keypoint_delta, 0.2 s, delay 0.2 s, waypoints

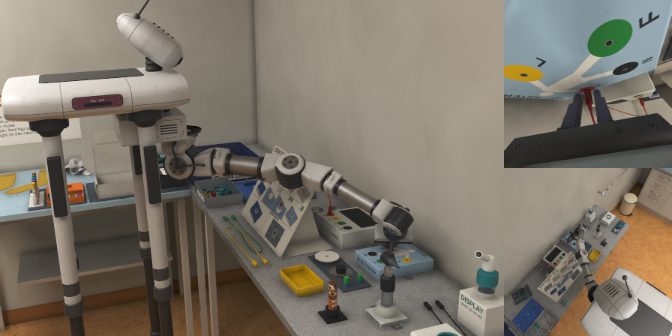R 412 775 1676, 9 64 76, -99 -1 12, 22. Base. Camera 836, -1 29 96, 100 3 0

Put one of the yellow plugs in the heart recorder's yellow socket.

R497486489500502498500502498 B500500500
